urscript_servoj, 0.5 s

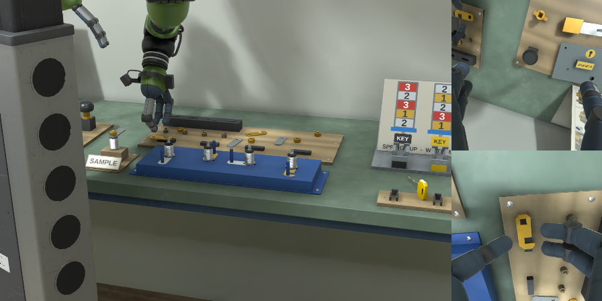R joints -50 14 55 15 -104 23, 308 88 33, 4 2 -100, 90 44 5, 29, tips 0 -24 129, 12 22 130, -12 23 130. L joints 14 -30 130 -31 -110 -77, 244 297 215, 8 -12 -99, -57 81 -15, 126, tips 0 75 145, 12 -74 147, -12 -74 147. Torso joints 833. Base. Camera -737 -1037 552, 70 62 -35, 65 -76 -1
servoj([-0.8737, 0.2491, 0.9683, 0.2531, -1.8150, 0.3998]) # right
rq_move(196) # right
set_thumb([0.000, -0.024, 0.129]) # right
set_index([0.012, 0.022, 0.130]) # right
set_middle([-0.012, 0.023, 0.130]) # right
servoj([0.2398, -0.5208, 2.2701, -0.5462, -1.9149, -1.3472]) # left
rq_move(0) # left
set_thumb([0.000, 0.075, 0.145]) # left
set_index([0.012, -0.074, 0.147]) # left
set_middle([-0.012, -0.074, 0.147]) # left
set_torso([0.833])
set_base([0.000, 0.000, 0.0000])

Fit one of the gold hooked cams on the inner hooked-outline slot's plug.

servoj([-0.8725, 0.2853, 0.8457, 0.2529, -1.7303, 0.3835]) # right
rq_move(195) # right
set_index([0.012, 0.023, 0.130]) # right
set_base([0.000, 0.000, -0.0002])
